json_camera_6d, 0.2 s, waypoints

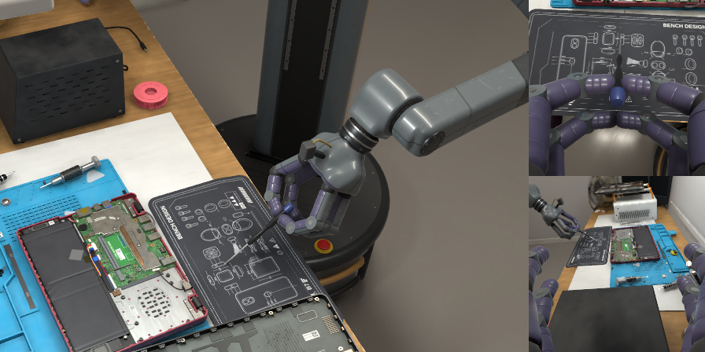R -395 -300 1370, 48 81 -35, -86 36 -35, 151, tips 22 -87 176, 22 87 176, -22 87 176, -22 -87 176. L 32 79 1314, -60 74 31, -48 -65 59, 4, tips 22 12 156, 22 -11 156, -22 -7 154, -22 7 154. Camera 1039, 9 -71 -70
{"right": {"position": [-0.395, -0.300, 1.370], "rotation": [0.153, -0.464, -0.873, -0.865, 0.364, -0.345], "gripper": 0.151, "thumb": [0.022, -0.087, 0.176], "index": [0.022, 0.087, 0.176], "middle": [-0.022, 0.087, 0.176], "ring": [-0.022, -0.087, 0.176]}, "left": {"position": [0.032, 0.079, 1.314], "rotation": [-0.638, -0.208, -0.742, -0.481, -0.645, 0.594], "gripper": 0.004, "thumb": [0.022, 0.012, 0.156], "index": [0.022, -0.011, 0.156], "middle": [-0.022, -0.007, 0.154], "ring": [-0.022, 0.007, 0.154]}}

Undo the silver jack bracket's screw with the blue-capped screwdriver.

{"right": {"position": [-0.394, -0.300, 1.371], "rotation": [0.153, -0.464, -0.873, -0.865, 0.364, -0.345], "gripper": 0.151, "thumb": [0.022, -0.087, 0.176], "index": [0.022, 0.087, 0.176], "middle": [-0.022, 0.087, 0.176], "ring": [-0.022, -0.087, 0.176]}, "left": {"position": [0.033, 0.073, 1.309], "rotation": [-0.635, -0.213, -0.742, -0.478, -0.647, 0.594], "gripper": 0.000, "thumb": [0.022, -0.002, 0.147], "index": [0.022, 0.011, 0.141], "middle": [-0.022, 0.011, 0.142], "ring": [-0.022, -0.011, 0.142]}}
